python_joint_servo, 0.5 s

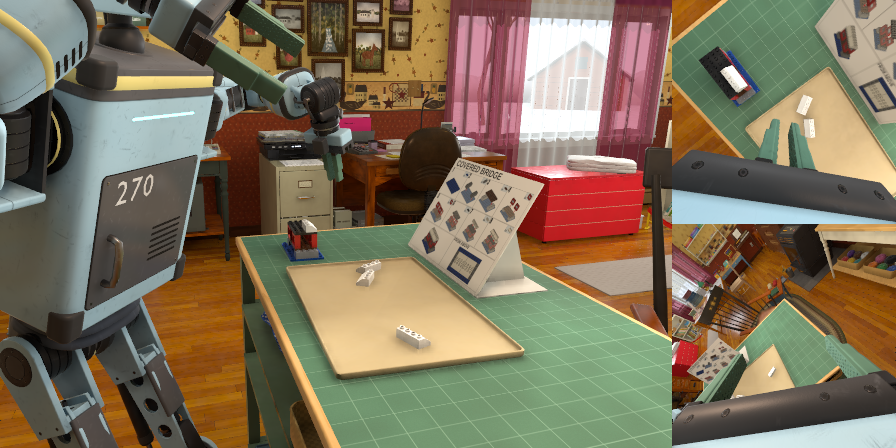R joints 92 59 -27 125 81 -87 -122, 457 -254 511, 74 39 -54, 20 -90 -39, 110. L joints 88 107 -67 137 -100 94 104, 265 506 257, 8 29 -95, 96 -29 0, 14. Torso joints 479. Base. Camera 692 -797 501, -30 92 -26, 95 31 0
right.servo_j([1.599, 1.033, -0.474, 2.189, 1.415, -1.524, -2.127])
right.gripper.move(0.110)
left.servo_j([1.532, 1.871, -1.174, 2.394, -1.739, 1.640, 1.809])
left.gripper.move(0.014)
torso.move(0.479)
base.move(0.000, 0.000, 0.000)

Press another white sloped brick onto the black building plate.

right.servo_j([1.597, 1.035, -0.473, 2.189, 1.416, -1.523, -2.127])
left.servo_j([1.492, 1.449, -1.107, 2.302, -1.738, 1.663, 1.497])
